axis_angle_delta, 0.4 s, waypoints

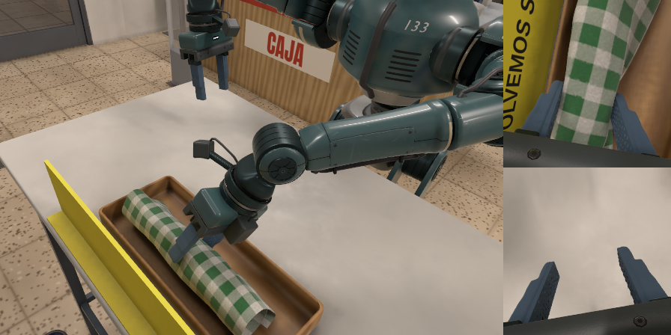R 434 -196 143, 0 18 -98, 98 17 4, 62. L 684 64 58, 44 -32 -84, -89 -2 -46, 49. Base. Camera 880 354 498, -57 -53 -62, -72 69 7

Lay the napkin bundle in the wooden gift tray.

right position: 0.0 0.0 0.0; rotation: 0.54 0.81 -0.23 0.9
left position: -1.5 0.0 -1.9; rotation: -0.61 0.77 0.17 0.1; gripper: 3.9
base: 0.0 0.0 0.0
